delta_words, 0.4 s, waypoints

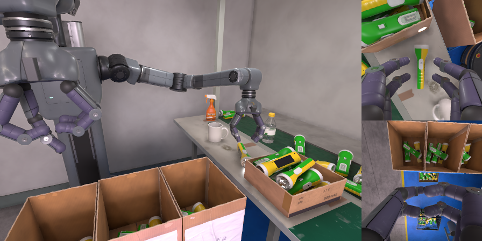R -228 158 315, 0 100 0, 91 0 41, 0, tips 0 0 176, 22 14 130, -22 14 130, -22 -13 130. L 290 363 771, -2 98 -19, -100 0 9, 55, tips 22 36 176, 22 -38 176, -22 -38 176, -22 36 176. Camera 481, 0 34 94, 100 1 0

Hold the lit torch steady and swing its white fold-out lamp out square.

R right 0t500499500i500500500m500500500r500500500 L right 1 down 63 away 3 tipaway 0 close 10t500497499i500504499m500504499r500496499
